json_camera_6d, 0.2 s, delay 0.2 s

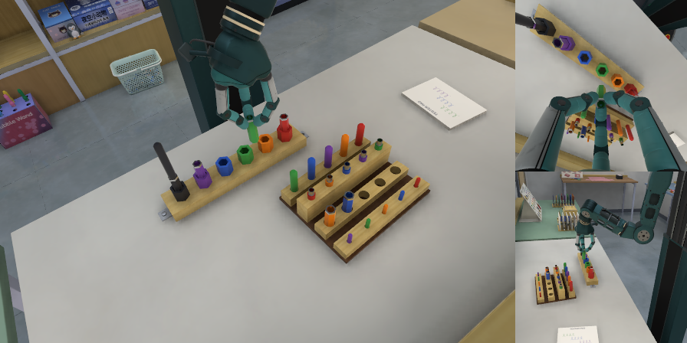R -14 -96 600, 12 64 76, 76 -55 34, 11, tips 0 -14 152, 11 7 152, -12 7 152. Camera 546, -11 -63 -77
{"arm": {"position": [-0.014, -0.096, 0.600], "rotation": [-0.635, -0.543, 0.549, 0.763, -0.549, 0.341], "gripper": 0.011, "thumb": [0.000, -0.014, 0.152], "index": [0.011, 0.007, 0.152], "middle": [-0.012, 0.007, 0.152]}}

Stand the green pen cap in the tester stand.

{"arm": {"position": [-0.034, -0.087, 0.631], "rotation": [-0.546, -0.605, 0.580, 0.831, -0.482, 0.279], "gripper": 0.000, "thumb": [0.000, -0.003, 0.147], "index": [-0.002, -0.001, 0.144], "middle": [0.001, 0.000, 0.144]}}
